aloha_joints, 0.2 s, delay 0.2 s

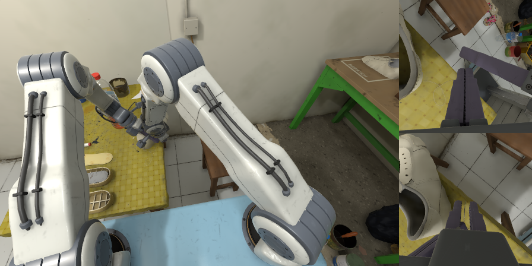R joints -35 55 100 -71 15 161, 742 66 95, 41 -2 -91, -78 -52 -34, 12. L joints 5 61 89 42 51 109, 730 99 102, -13 -54 -83, -51 -69 52, 0. Torso joints 729. Camera 235 -13 744, 61 -11 -78, -18 -98 0
[0.092, 1.062, 1.546, 0.739, 0.891, 1.894, 0.00, -0.613, 0.962, 1.749, -1.234, 0.267, 2.816, 0.15, 0.729]

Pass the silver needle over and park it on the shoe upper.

[0.092, 1.062, 1.546, 0.739, 0.891, 1.893, 0.00, -0.617, 0.975, 1.740, -1.255, 0.269, 2.841, 0.15, 0.729]
